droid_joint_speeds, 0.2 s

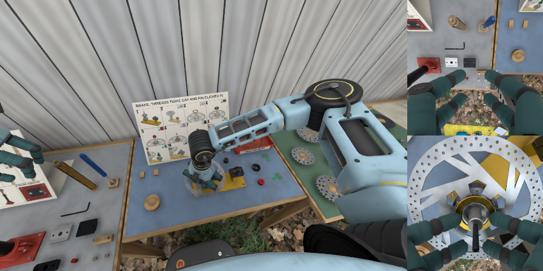R joints 95 28 -113 118 -96 70 40, 356 -59 864, 0 0 -100, -64 -77 0, 30, tips 19 -22 109, 19 23 110, -19 16 107, -19 -16 107. L joints 148 81 -126 118 -72 106 -53, 369 352 1098, 0 0 -100, 0 -100 0, 24, tips 19 20 131, 19 -20 131, -19 -20 131, -19 20 131. Torso joints 696. Base. Camera 129 -15 1393, 64 -14 -76, -21 -98 0

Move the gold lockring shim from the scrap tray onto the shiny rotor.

[0.00, 0.00, 0.00, -0.01, 0.00, 0.00, 0.00, 0.87, 0.000, -0.009, 0.001, 0.000, 0.016, 0.008, 0.000, 0.018, 0.011, 0.000, -0.017, 0.007, 0.00, 0.00, 0.00, -0.01, 0.00, 0.00, 0.00, 0.79, 0.000, 0.000, 0.000, 0.000, 0.000, 0.000, 0.000, 0.000, 0.000, 0.000, 0.000, 0.000, 0.000, 0.000, 0.000, 0.00]
